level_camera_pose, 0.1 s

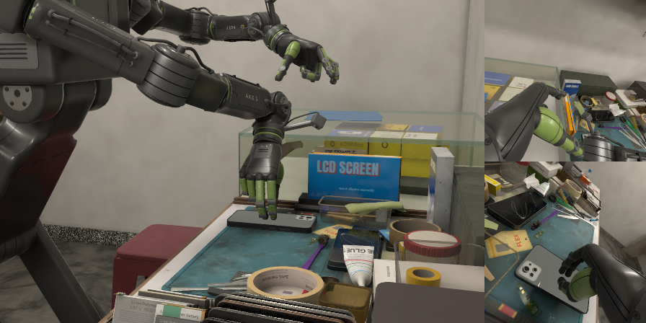R 54 322 1025, 5 100 -3, -28 -2 -96, 6, tips 16 39 121, 22 59 123, 6 61 122, -10 41 59, -22 40 53. L 139 66 1195, -9 64 -76, -99 0 12, 96, tips 15 12 123, 23 -103 125, 6 -105 125, -10 -40 66, -21 -39 60. Base. Camera 349, 0 21 98, 100 1 0
R514581506505600497472498404006t500500500i500500500m500500500r500500500l500500500 L535517549491564424401500512096t500500500i500500500m500500500r500500500l500500500 B500500500

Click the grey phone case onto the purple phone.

R513583506504600497472498404025t499488503i501509502m500507503r500500501l501500502 Lt500499500i500497499
